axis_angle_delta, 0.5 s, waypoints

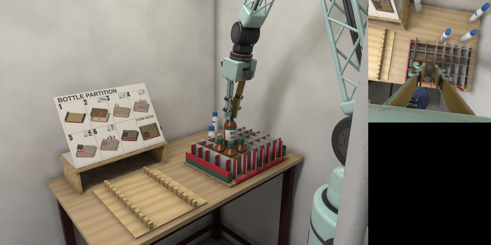R 628 -142 261, 20 0 -98, 0 -100 0, 28. Camera -198 757 620, 75 -58 -31, -62 -78 -4

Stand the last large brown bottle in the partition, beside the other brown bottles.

position: 0.0 0.0 -3.7; gripper: 2.0
